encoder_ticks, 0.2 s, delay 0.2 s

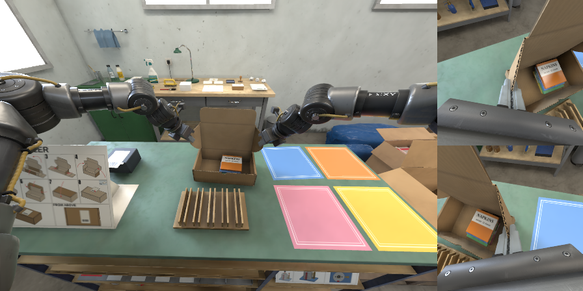R joints 114 25 -118 94 -43 0 -50, 668 -128 169, 46 31 -83, 54 -84 -1, 2. L joints 110 35 -110 96 -51 -1 -58, 664 190 170, 47 -30 -83, -52 -85 1, 2. Torso joints 711. Base. Head 6 38. Camera 136 9 560, 78 8 -62, 10 -99 0
3346,2336,704,3122,1556,2047,1478,2,3302,2443,796,3139,1471,2035,1388,2,711,0,0,2048,2116,2481

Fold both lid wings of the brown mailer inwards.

3358,2246,709,3145,1443,1946,1767,0,3317,2364,792,3181,1376,1920,1688,0,713,0,0,2048,2116,2481
